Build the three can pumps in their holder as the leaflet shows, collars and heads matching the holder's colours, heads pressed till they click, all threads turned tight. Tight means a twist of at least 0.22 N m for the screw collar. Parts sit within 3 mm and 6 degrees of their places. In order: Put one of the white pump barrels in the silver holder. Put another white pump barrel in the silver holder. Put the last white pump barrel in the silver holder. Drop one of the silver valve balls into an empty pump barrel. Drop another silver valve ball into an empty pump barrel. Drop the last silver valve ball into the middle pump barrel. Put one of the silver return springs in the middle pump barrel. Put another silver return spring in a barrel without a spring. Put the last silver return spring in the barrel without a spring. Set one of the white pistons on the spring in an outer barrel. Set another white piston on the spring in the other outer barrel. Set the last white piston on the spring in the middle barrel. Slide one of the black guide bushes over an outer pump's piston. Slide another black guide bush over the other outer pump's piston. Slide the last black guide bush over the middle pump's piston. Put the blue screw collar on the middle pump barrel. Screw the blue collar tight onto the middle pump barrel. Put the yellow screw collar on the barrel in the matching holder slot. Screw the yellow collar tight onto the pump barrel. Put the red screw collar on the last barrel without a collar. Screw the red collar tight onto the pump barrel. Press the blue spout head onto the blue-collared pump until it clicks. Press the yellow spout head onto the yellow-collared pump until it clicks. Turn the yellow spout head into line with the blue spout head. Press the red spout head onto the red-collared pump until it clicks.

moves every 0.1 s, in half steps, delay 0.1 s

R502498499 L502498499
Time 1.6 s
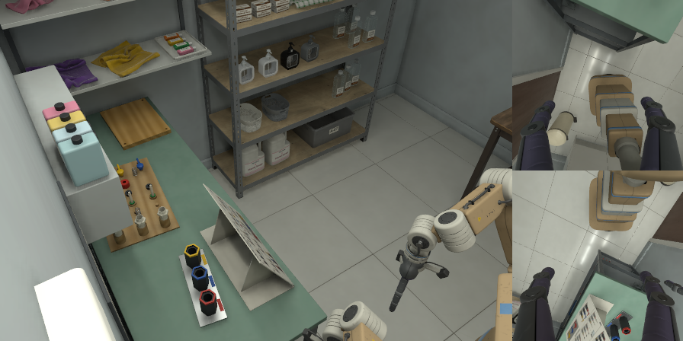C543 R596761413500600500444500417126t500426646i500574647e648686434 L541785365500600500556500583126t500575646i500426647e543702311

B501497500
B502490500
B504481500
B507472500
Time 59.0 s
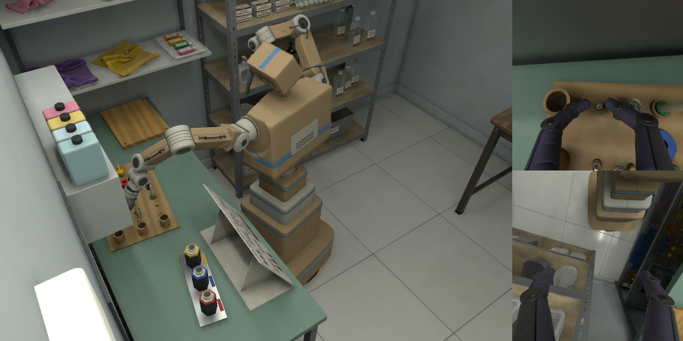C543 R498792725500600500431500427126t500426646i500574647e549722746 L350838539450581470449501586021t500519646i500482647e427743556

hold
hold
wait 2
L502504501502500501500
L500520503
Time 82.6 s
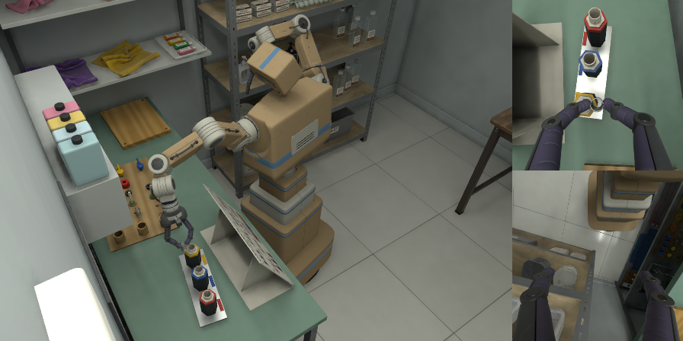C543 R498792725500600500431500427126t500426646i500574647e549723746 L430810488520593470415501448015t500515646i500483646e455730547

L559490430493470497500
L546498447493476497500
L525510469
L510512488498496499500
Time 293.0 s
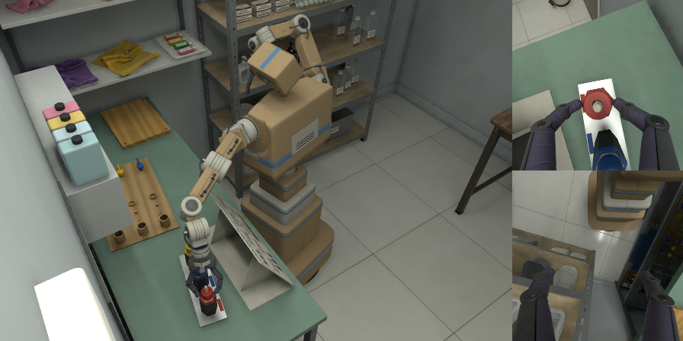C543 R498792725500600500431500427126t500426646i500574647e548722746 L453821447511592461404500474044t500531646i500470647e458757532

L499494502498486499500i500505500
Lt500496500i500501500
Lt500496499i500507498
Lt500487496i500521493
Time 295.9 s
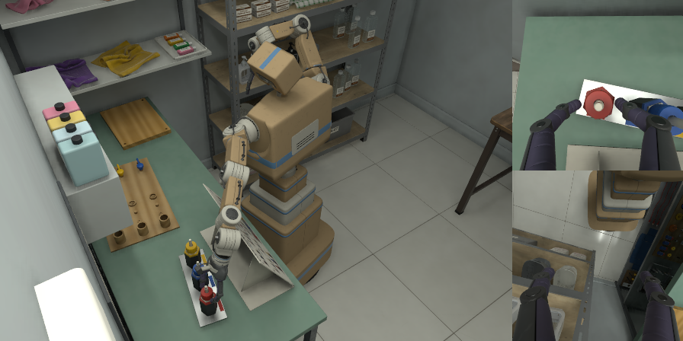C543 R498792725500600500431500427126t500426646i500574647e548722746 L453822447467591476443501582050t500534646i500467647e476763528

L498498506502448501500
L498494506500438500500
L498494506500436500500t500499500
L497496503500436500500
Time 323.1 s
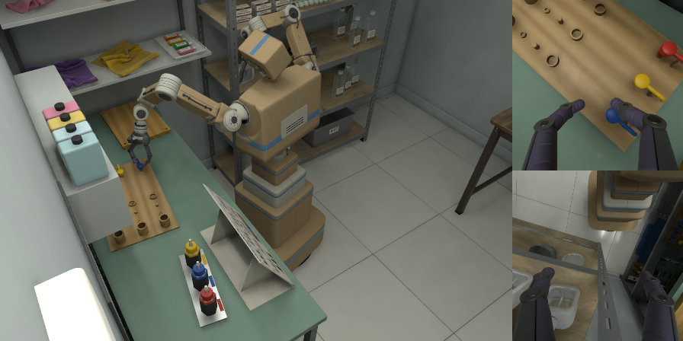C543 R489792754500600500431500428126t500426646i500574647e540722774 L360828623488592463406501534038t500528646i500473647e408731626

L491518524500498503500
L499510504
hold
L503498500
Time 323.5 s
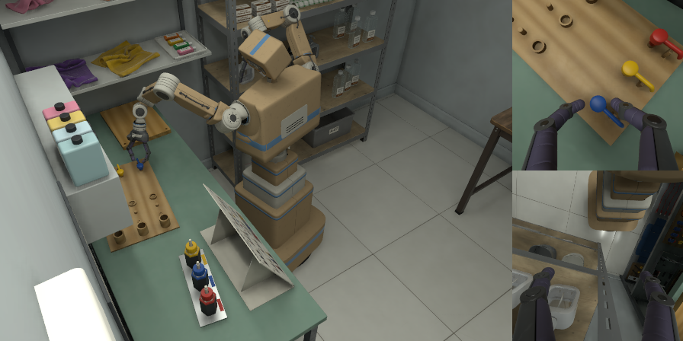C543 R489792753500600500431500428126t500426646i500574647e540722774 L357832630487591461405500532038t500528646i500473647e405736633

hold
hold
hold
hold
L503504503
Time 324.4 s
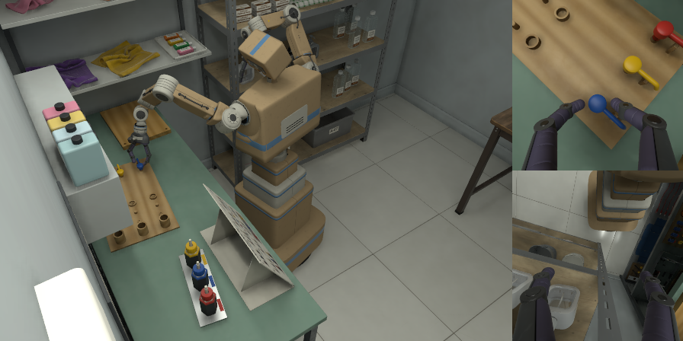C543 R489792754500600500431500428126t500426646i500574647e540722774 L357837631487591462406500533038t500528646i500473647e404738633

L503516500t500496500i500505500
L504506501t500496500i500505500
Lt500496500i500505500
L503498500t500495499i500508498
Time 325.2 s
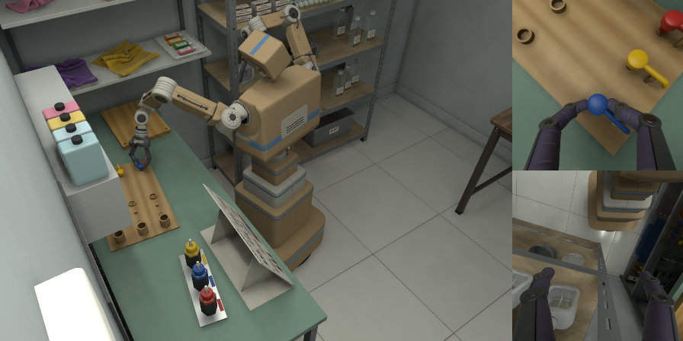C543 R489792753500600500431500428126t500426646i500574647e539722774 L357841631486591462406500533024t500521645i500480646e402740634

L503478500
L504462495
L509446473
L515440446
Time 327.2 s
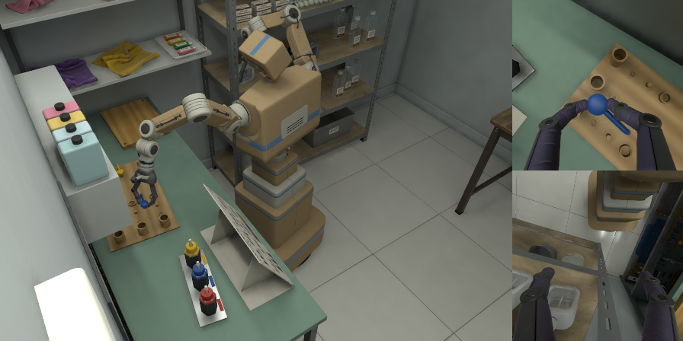C543 R489792753500600500431500428126t500426646i500574647e540722774 L384816544485592463407499537023t500520645i500480646e442726581

L562476404
L566476405
L570478407500502500500
L573476410
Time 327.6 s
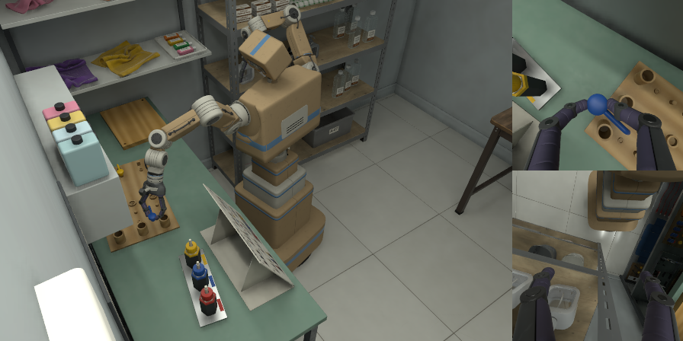C543 R489792753500600500431500428126t500426646i500574647e539722774 L395812526484591463408500538023t500520645i500480646e452726577

L576476412
L580476413
L582478417498502499500
L585480417
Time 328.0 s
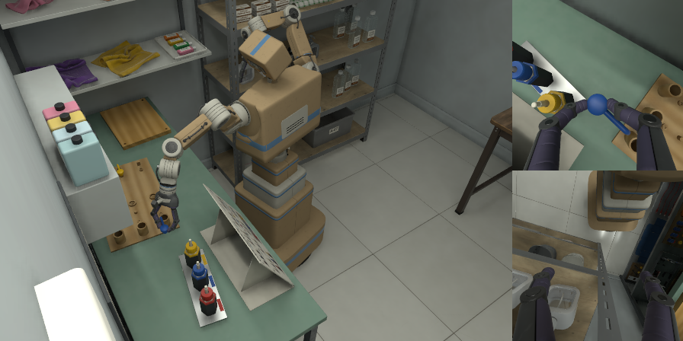C543 R489792753500600500431500428126t500426646i500574647e539722774 L412808505484592463408500539023t500520645i500480646e459728574

L582480417499502502500
L583480416
L582478417
L581478419
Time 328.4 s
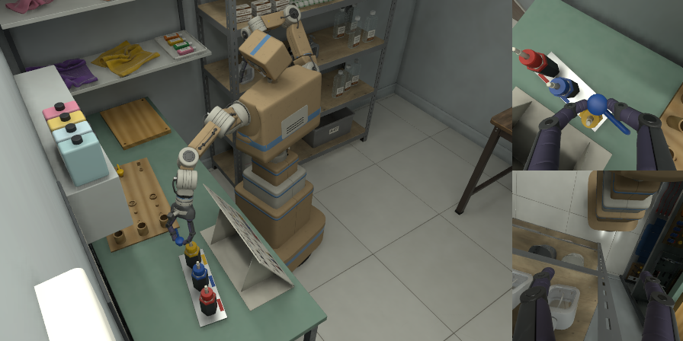C543 R489792753500600500431500428126t500426646i500574647e539722774 L429804488483592464409499541023t500520645i500480646e462733569

L575480426498502499500
L562486439
L540498460
L518510481
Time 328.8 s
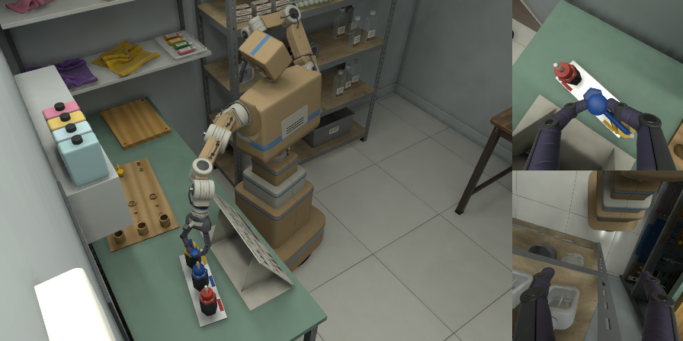C543 R489792753500600500431500428126t500426646i500574647e539722774 L443801474483592464409499542023t500520645i500480646e460747562

L508508493
hold
L502498501
hold
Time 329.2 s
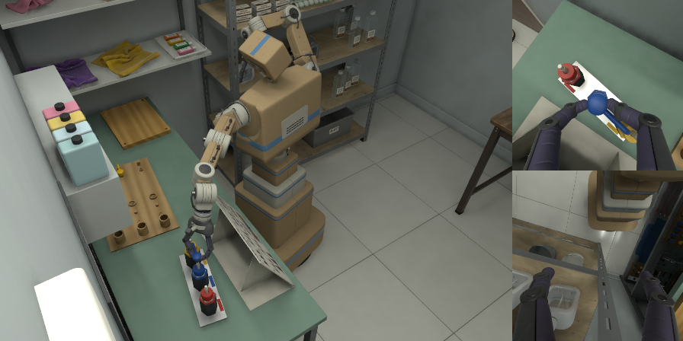C543 R489792753500600500431500428126t500426646i500574647e539722774 L444803472483592464409500542023t500520645i500480646e460751560

hold
hold
L503500500
L502504501
L502510501
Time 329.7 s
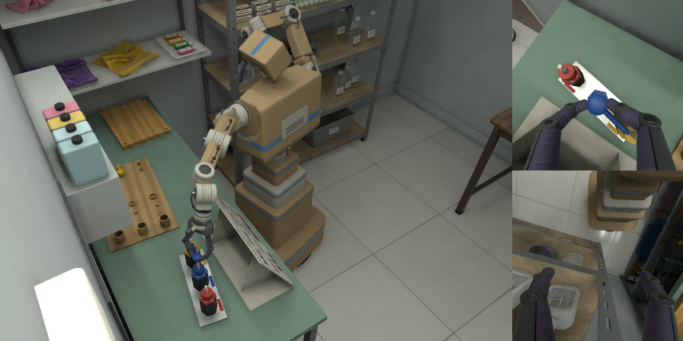C543 R489792753500600500431500428126t500426646i500574647e539722774 L444804472483592463409500542023t500520645i500480646e460751560

L502512501499500502500
L502514501
L502512501497498500500
L502508501
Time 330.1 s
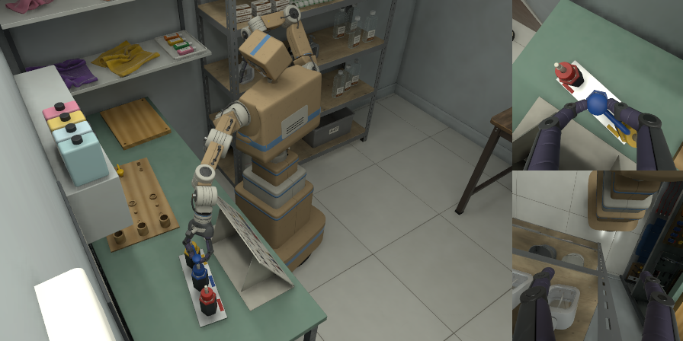C543 R489792753500600500431500428126t500426646i500574647e539722774 L443807472483591463409500542023t500520645i500480646e461751560

L502506501500500500500
hold
hold
hold
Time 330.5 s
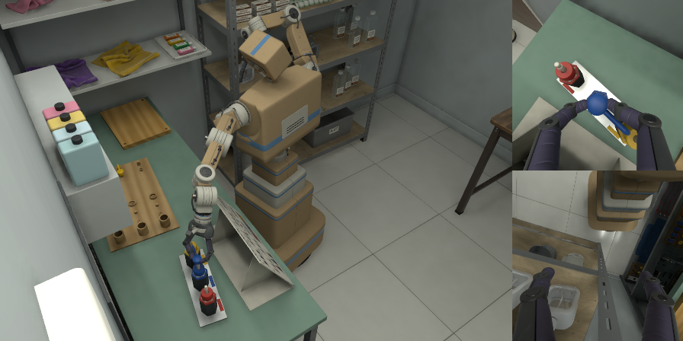C543 R489792754500600500431500428126t500426646i500574647e539722774 L444807472483591462409500541023t500520645i500480646e461751560

L502508501
L502512501
L502516501503500500500
L499516502
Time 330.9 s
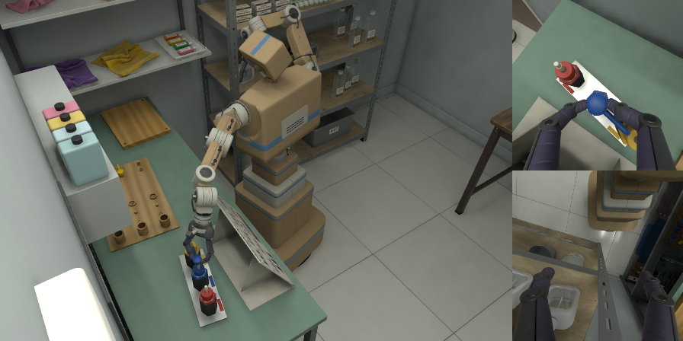C543 R489792754500600500431500428126t500426646i500574647e539722774 L444808472483591462409500541023t500520645i500480646e461751560

L499520502
L499524502
hold
L498518499
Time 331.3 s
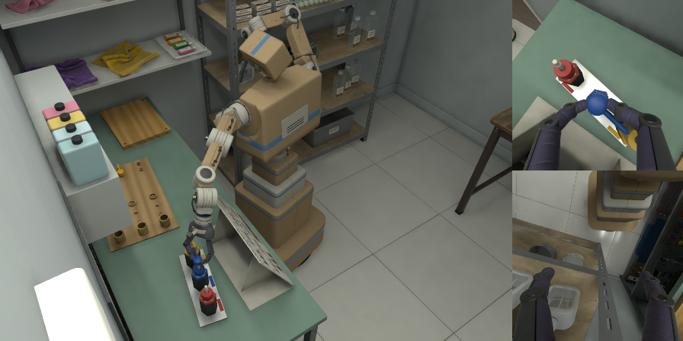C543 R489792754500600500431500428126t500426646i500574647e539722774 L444809472483591462409500541023t500520644i500480646e461751560

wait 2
L500510500
L500506500
L499502502
L499500502t500476489i500536481
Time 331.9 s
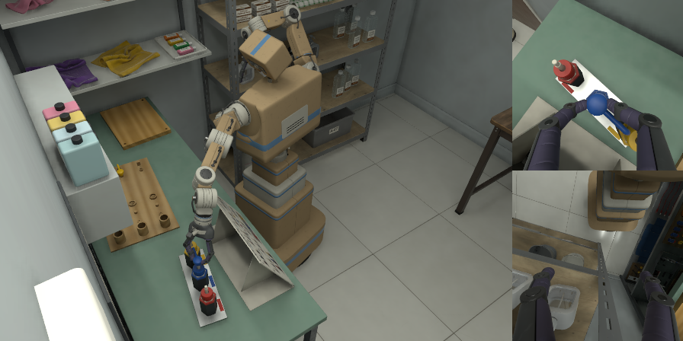C543 R489792754500600500431500428126t500426646i500574647e539722774 L444809472483591462409500541023t500520644i500480646e461752560

L500498500t500492497i500514496
Lt500501500i500499500
Lt500503500i500497500
Lt500504500i500496500
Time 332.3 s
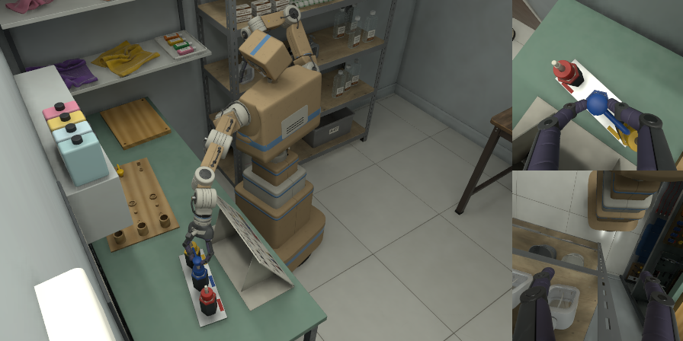C543 R489792753500600500431500428126t500426646i500574647e539722774 L443809472483591463409500541025t500521645i500479646e461752560

Lt500506500i500494500
Lt500505501
Li500497500
hold
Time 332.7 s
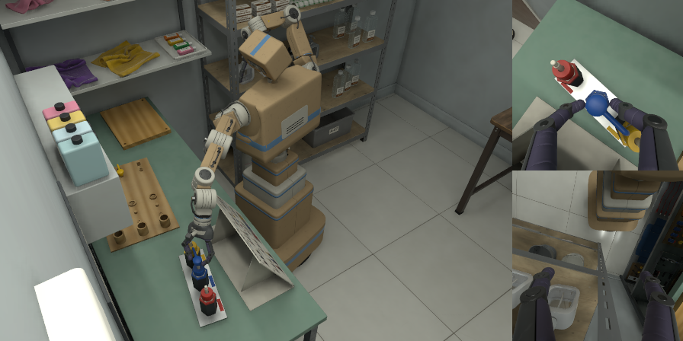C543 R489792753500600500431500428126t500426646i500574647e539722774 L443810472483591463409500541038t500527645i500473646e461752560

hold
L503488503
L500472503
L492454514
L472438534501500498500
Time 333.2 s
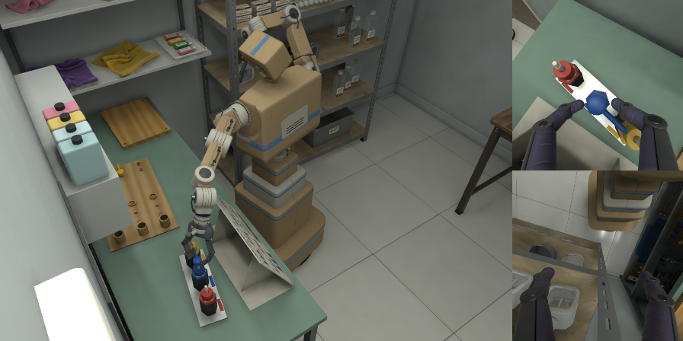C543 R489792753500600500431500428126t500426646i500574647e539722774 L443807472483591463409500541040t500529646i500472646e460751560

L453448555t500498500i500503500
L434478573504500498500t500494499i500509498
L424504582506500499500t500498500i500503500
L422516584506500499500t500502501i500498501
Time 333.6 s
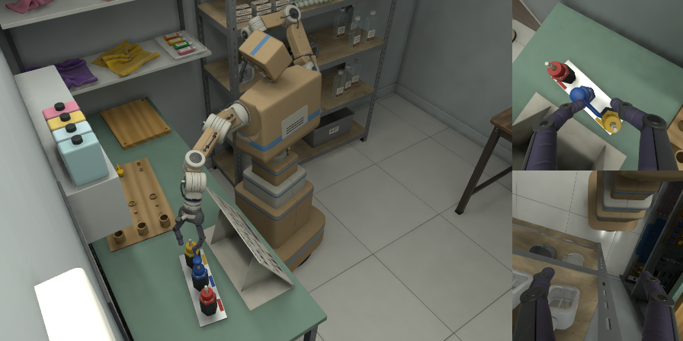C543 R489792754500600500431500428126t500426646i500574647e539722774 L434798482485592463409501541035t500526645i500475646e459737567

L422518584506502499500t500503501
L424518585
L424520582506500499500
L425518583
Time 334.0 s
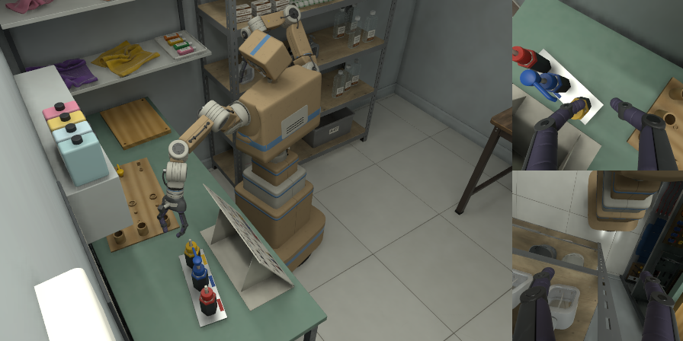C543 R489792753500600500431500428126t500426646i500574647e539722774 L417803499485593466409501541037t500527646i500473647e458729573

L426518582506500499500
L427518585
L427520588506500499500
L431518586506500499500
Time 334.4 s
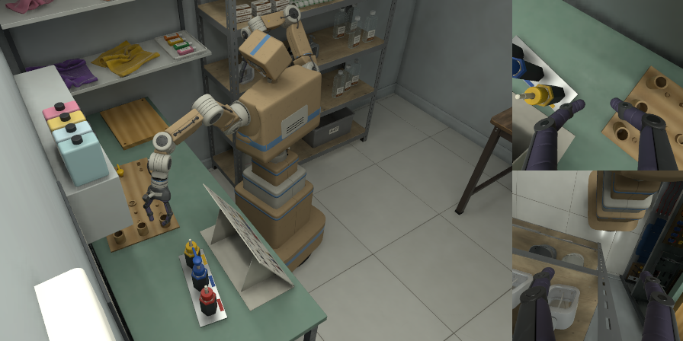C543 R489792753500600500431500428126t500426646i500574647e539722774 L403806514486594468409501541038t500527646i500473647e451726578

L431518589
L432518591504502498500
L434518591506502499500
L436518592506500499500
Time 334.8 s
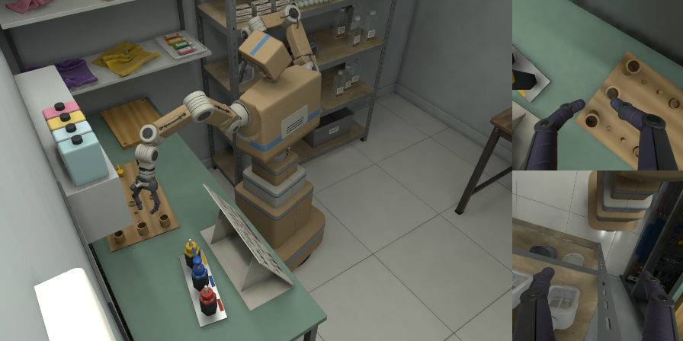C543 R489792753500600500431500428126t500426646i500574647e539722774 L386811535488595470409501541038t500527646i500473647e442725582

L439518592
L439518595504500498500
L439518595506500499500
L442518594506500499500
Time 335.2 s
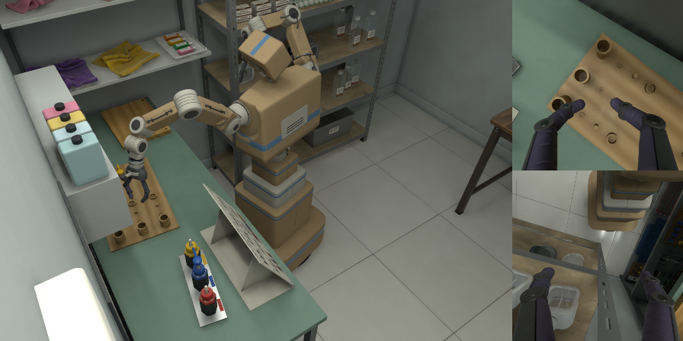C543 R489792754500600500431500428126t500426646i500574647e539722774 L372816555489596473409501541038t500527646i500473647e431726588

L444518599
L448516597504500501500
L448518599506500499500
L448518599
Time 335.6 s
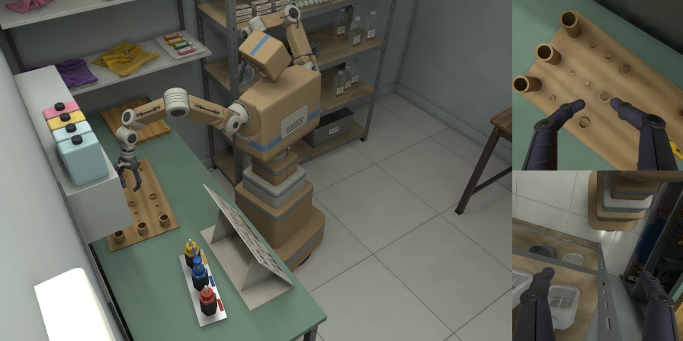C543 R489792754500600500431500428126t500426646i500574647e540722774 L360820575490596475409501541038t500527646i500473647e420730596

L448518599504500498500
L448516599506502499500
L449516598
L448516602504500501500
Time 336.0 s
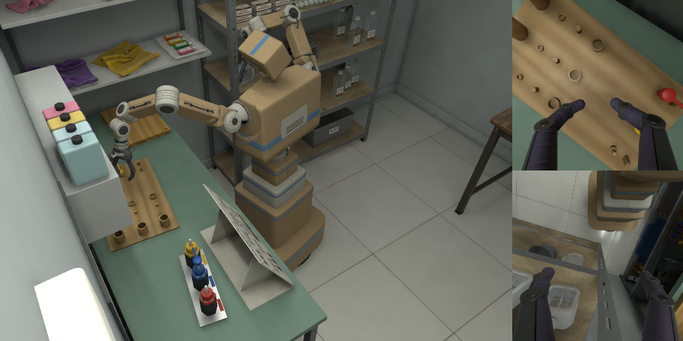C543 R489792754500600500431500428126t500426646i500574647e540722774 L348825596491597478409501541038t500527646i500473647e409735609

L452516595504500501500
L459516583504500501500
L471518559
L485520534
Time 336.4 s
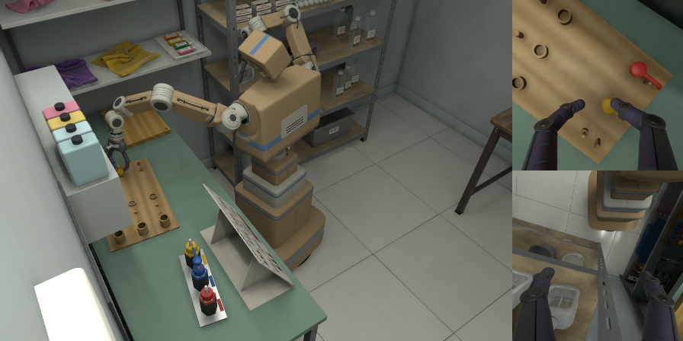C543 R489792754500600500431500428126t500426646i500574647e540722774 L339828614492598479409501541038t500527646i500473647e401743625

L496516512
L502504501502502501500
hold
hold
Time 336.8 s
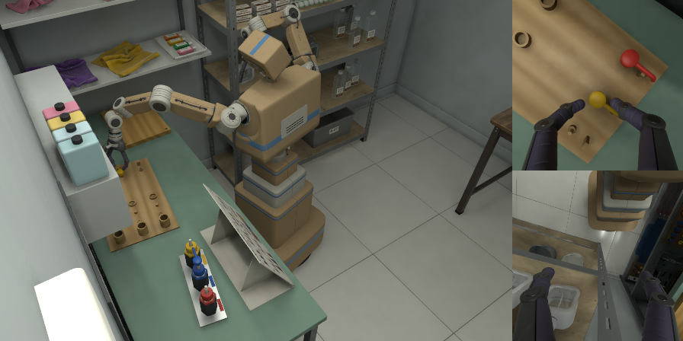C543 R489792753500600500431500428126t500426646i500574647e540722774 L336833620492598480409500541038t500527646i500473647e399747628

hold
hold
L503506500
L503524500
L504534501t500495500i500505500
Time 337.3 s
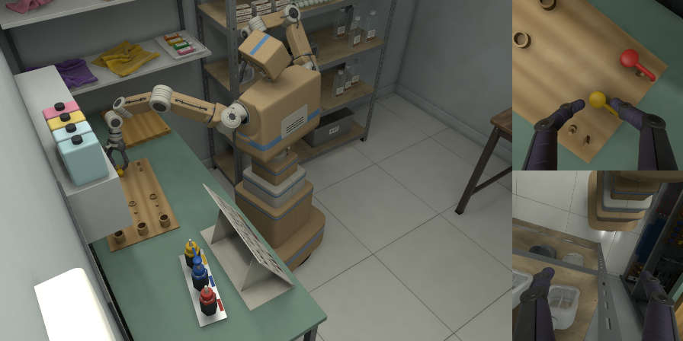C543 R489792754500600500431500428126t500426646i500574647e540722774 L336833620491598481409500541038t500527646i500473647e399747628

L504534501
L504522501t500495500i500505500
Lt500495500i500505500
Lt500494498i500508497
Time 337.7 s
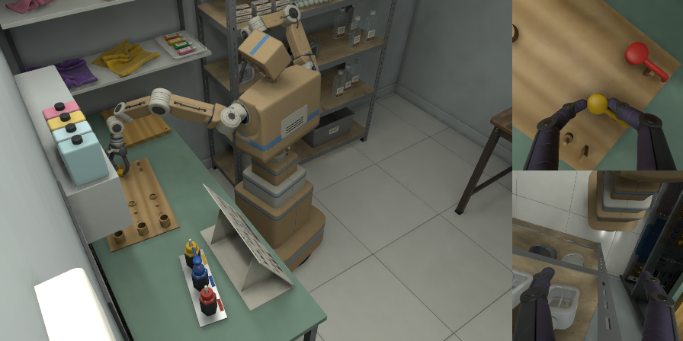C543 R489792754500600500431500428126t500426646i500574647e540722774 L336840620492598481409500541029t500523646i500477647e397750628

L503498500t500482493i500527489
Lt500471485i500541476
Lt500468483i500545472
Lt500468483i500545472
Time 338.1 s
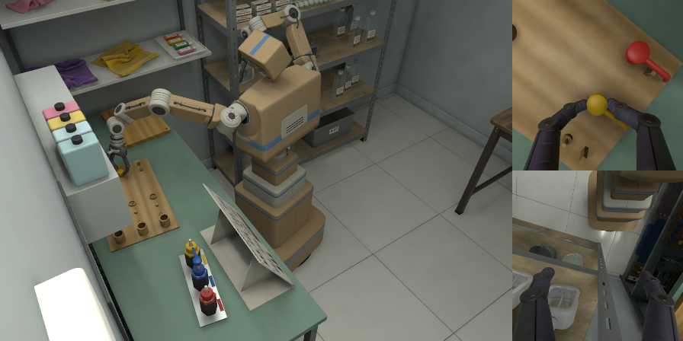C543 R489792754500600500431500428126t500426646i500574647e540722774 L336841620491598481409500541025t500521646i500479646e397751628

L503486500
L504470498
L513454490502498501500
L529440470500494500500
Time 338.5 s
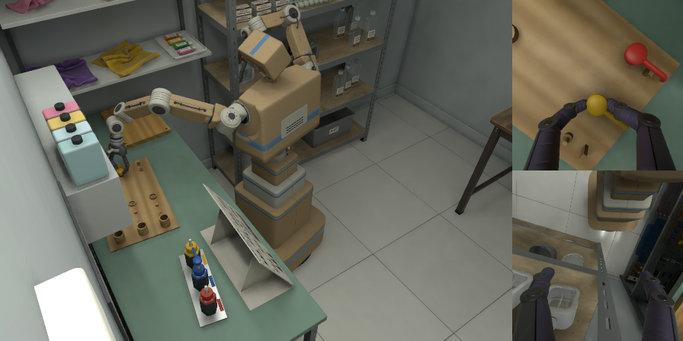C543 R489792753500600500431500428126t500426646i500574647e540722774 L336839620491598481409500541024t500520645i500479646e398749627

L545442447500490500500
L560456425501488498500
L570470413501486498500
L576474409501484498500
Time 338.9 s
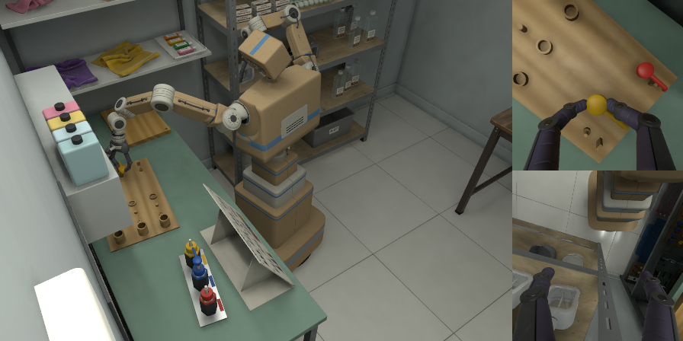C543 R489792754500600500431500428126t500426646i500574647e540722774 L342829613492598481407499537024t500520645i500479646e404739617

L576476409498484499500
L574476411498486499500
L574474411498486499500
L574474411500486497500
